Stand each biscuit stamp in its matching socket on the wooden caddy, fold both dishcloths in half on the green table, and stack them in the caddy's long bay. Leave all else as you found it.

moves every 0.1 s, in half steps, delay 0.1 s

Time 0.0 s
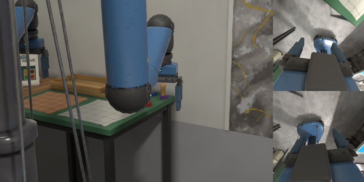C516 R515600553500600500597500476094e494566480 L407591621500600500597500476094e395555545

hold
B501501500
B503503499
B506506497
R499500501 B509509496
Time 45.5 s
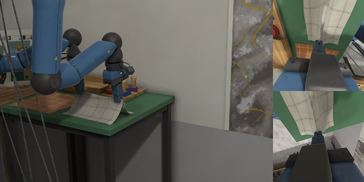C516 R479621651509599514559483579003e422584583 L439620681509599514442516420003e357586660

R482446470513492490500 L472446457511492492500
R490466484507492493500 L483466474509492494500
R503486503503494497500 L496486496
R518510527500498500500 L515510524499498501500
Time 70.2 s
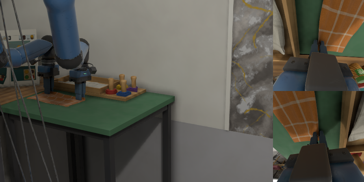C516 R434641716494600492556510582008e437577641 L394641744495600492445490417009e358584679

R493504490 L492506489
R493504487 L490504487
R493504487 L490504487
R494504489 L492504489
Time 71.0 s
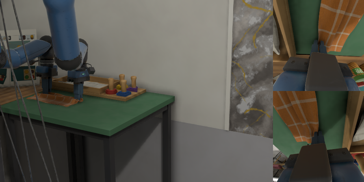C516 R433641714494599491556511582003e437578640 L393641741494599491444489418009e357584677

L497504497
hold
hold
hold
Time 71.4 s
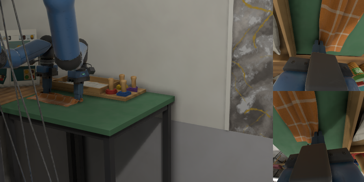C516 R433641714494599492556510582003e437578640 L393640741494599491444489418004e357584677

R500502497500500500500 L494504500501500499500
R499498496503500497500 L496502499503500497500
R499496496504500496500 L496500499506500497500
R500496497506500494500 L496500499507500496500
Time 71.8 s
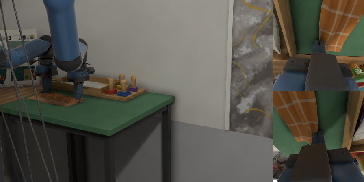C516 R433640714495600494557508582003e437579638 L393640741496600493444492417003e356585676

R500494500506500494500 L496498499507500496500
R500494500504500496500 L496498501506500497490
R500494500506500497500 L497496503506500497500
R501490501507500496500 L500490503507500496500
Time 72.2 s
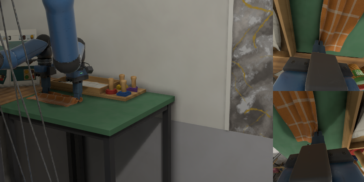C516 R433639713498600498557503582003e436580635 L392639741499600497444497417003e354585673

R501468501510500493500 L500470503511500494500
R501446501513500490500 L500446500514500492500
R501424501519500487500 L501422501519500487500
R503406503523500486500 L501408504521500487500
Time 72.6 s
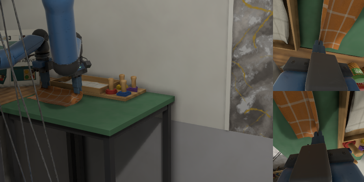C516 R433628714505599509556490582003e435582630 L393628742506599509445511417002e352586668

R510400510523500486500 L507402510523500486500
R517404523521498485500 L515402521523500486500
R531412540520498483500 L527412538523498486500
R542422557520498486500 L540424556520498486500
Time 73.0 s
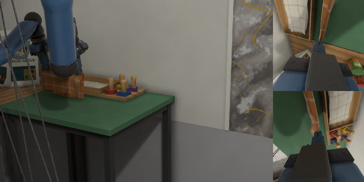C516 R437606719516595526553469579003e434582631 L396606746517595526447531421002e352586669

R553446574517498489500 L550444574517498489500
R559470585513500490500 L556468585514498492500
R563486590510500493500 L559486591510500493500
R563496593509500494500 L560498592509500494500
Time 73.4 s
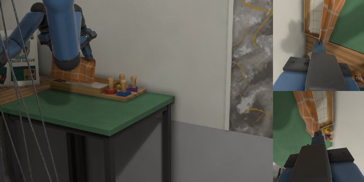C516 R449598737523591536550458575003e437576643 L408598764523591535450542424002e360583682

R561502591507500496500 L560502592509500494500
R559504588507500496500 L557502590509500494500
R554506578507500496500 L550506580507498496500
R543514564506500494500 L540514567507498499500
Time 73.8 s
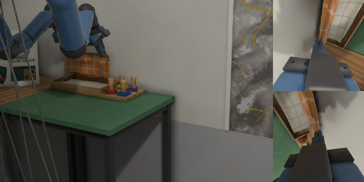C516 R462599757525588540549453573003e441568656 L421599783526588540452547426002e368576696

R525532537 L524532538506500497500
R508550511504500499500 L506550511
R490558484504500499500 L487558484504500499500
R479560464503500497500 L476558467506500497500
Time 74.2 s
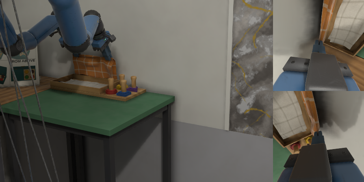C516 R464610760527586543547450572003e442567656 L423610786527586542453551428002e368576696

R474558456506500497500 L471558456506500497500
R469554454507500496500 L469554454506500497500
R471554453507502496500 L469554454507500496500
R472554454507502496500 L471552456507498496500
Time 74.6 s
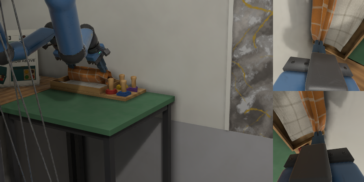C516 R458622750530583547546445569003e439576644 L417622776530583547455555430002e360583682

R471550456504500496500 L472550457506498497500
R474544459504500496500 L472544460506500497500
R478534466 L475534466
R482524470 L480522472
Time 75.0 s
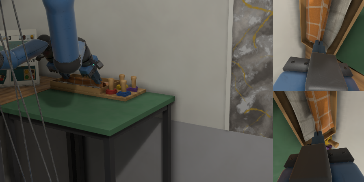C516 R453630742532581549545442567003e436581633 L412630769531581549456558432002e353586671

R489510483 L490510484
R499504496500500500500
hold
hold
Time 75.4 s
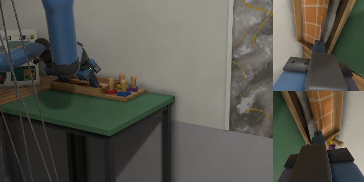C516 R451632740531581549545441567003e436581631 L410632767531581549456558432002e352586669

hold
R499496499500500500511 L499498499500500500512
L499496499
R501496499
